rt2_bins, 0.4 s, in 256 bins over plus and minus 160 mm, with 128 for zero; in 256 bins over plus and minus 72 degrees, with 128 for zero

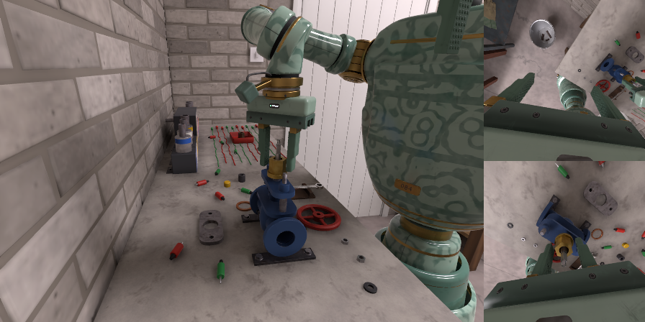R 497 -69 167, 0 0 -100, 47 -88 0, 43. L 513 231 356, 0 0 -100, 0 -100 0, 110. Base. Camera 771 288 334, -45 -82 -35, -88 48 0

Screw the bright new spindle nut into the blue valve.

0 128 128 128 129 128 128 230 128 128 128 128 128 128 0 128 128 128
